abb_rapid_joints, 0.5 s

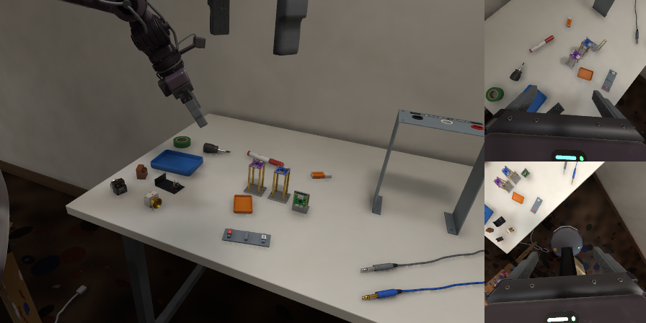R joints 146 15 -102 101 -84 53 173, 375 -11 1281, 0 0 -100, 0 -100 0, 110. L joints -19 99 9 108 -50 3 95, 506 412 1030, 44 -15 -88, -30 -95 1, 110. Torso joints 796. Camera 195 -296 1323, 47 74 -49, 86 -52 4
T_ROB_R: MoveAbsJ [145.8,14.9,-102.4,100.8,-83.8,53.2,172.7], vmax, fine, tool0;
T_ROB_R: g_MoveTo 110.0;
T_ROB_L: MoveAbsJ [-18.6,98.9,9.4,107.8,-50.4,3.4,95.4], vmax, fine, tool0;
T_ROB_L: g_MoveTo 110.0;
Set_torso [795.8];

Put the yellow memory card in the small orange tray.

T_ROB_R: MoveAbsJ [145.8,14.9,-102.4,100.7,-83.8,53.2,172.7], vmax, fine, tool0;
T_ROB_L: MoveAbsJ [-21.1,75.7,8.1,113.9,-34.4,-20.9,81.4], vmax, fine, tool0;
